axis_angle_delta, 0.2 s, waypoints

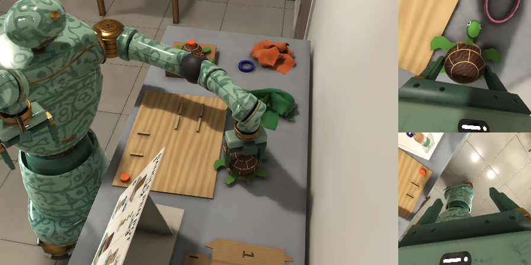R 431 -180 234, 0 0 -100, 0 -100 0, 110. L 705 299 43, 0 0 -100, 49 87 0, 90. Base. Camera 1206 -338 1047, -50 45 -74, 68 74 0

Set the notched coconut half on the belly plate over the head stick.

right position: 0.0 0.0 0.0
left position: -0.1 0.0 -0.1; gripper: 8.0
base: 0.0 0.0 0.0
